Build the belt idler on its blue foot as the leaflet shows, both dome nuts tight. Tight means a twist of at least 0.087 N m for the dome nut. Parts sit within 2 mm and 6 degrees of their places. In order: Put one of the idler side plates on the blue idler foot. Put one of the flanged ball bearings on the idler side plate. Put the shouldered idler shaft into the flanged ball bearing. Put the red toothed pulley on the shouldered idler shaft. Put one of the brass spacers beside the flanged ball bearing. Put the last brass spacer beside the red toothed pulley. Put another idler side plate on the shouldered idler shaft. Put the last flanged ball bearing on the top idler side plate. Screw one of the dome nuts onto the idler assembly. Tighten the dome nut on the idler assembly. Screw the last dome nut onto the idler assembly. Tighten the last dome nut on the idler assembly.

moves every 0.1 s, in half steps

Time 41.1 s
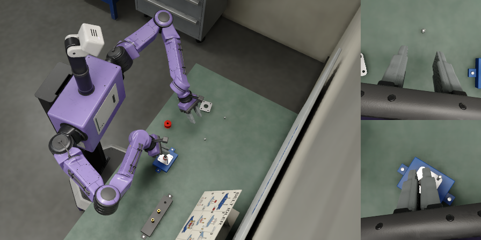C560 R506919441557582510518500402008e450850358 L541913483541585467437500423040e496844580

hold
R499506501
R499514501
R500520500
R500518500
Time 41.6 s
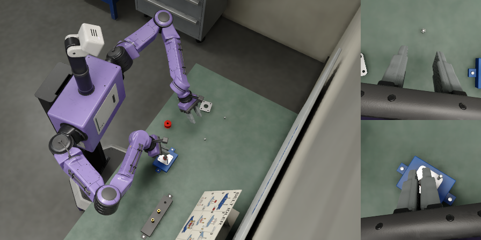C560 R506921441557582510518500402008e451851359 L541913483541585467437500423040e496844580

R500512500
hold
hold
hold
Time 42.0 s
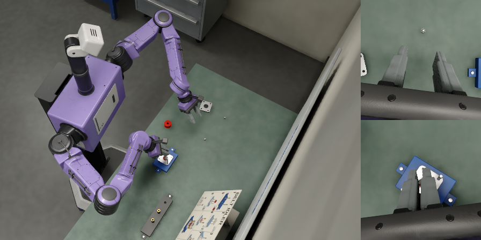C560 R506922441557581510518500402008e451851359 L541913483541585467437500423040e497844580

R499506499500500503510
hold
R500502500
hold
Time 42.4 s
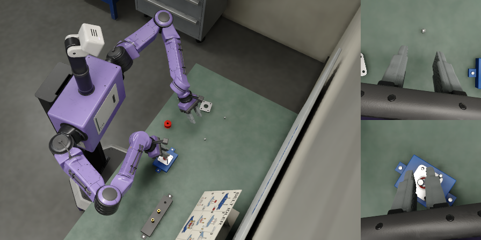C560 R506923441556582510518500402018e451852359 L541913483541585467437500423040e496844580

R500494500 L500496500500498500500
R500472500 L497484500500490500500
R500448494500500500503 L494474500499482499503
R499428472500508500500 L489480499499470499500
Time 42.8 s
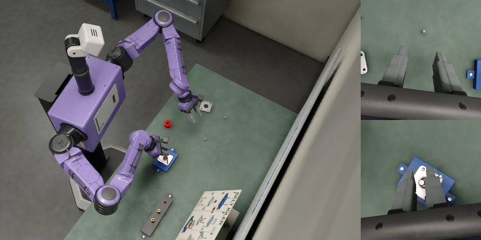C560 R506918441556582510518500402021e450849358 L541911483543585468441500420044e497844580

R497426442500516503505 L486494499500462497500
R493450407501526504500 L485508498501456499500
R493482383501534507506 L483514496500456497504
R492508371502538509500 L482518497500456497500
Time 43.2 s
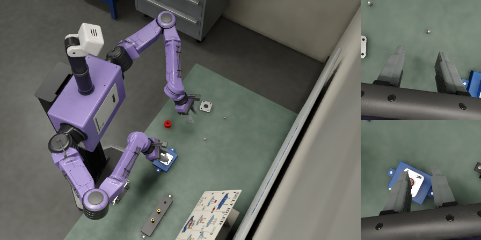C560 R504909427555583503505501400032e440844351 L538911483550584480462500407047e501841574

R493514368502538509505 L480520499500456497500
R490516368499538508500 L479520503501454499500
R488516369499538508505 L476520506501454499505
R490518368499538508500e422516473 L471520507501456499500
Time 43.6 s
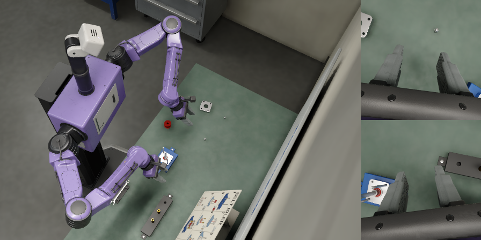C560 R503911404550586492482501402042e425845344 L535914484555583495489501401052e508838565

R490516368501540507506 L467520508501456499500
R488516369499540508500 L458520510499456499500
R489516376499538508500 L451518514499454499504
R491528399500530506500 L445520519501456499500
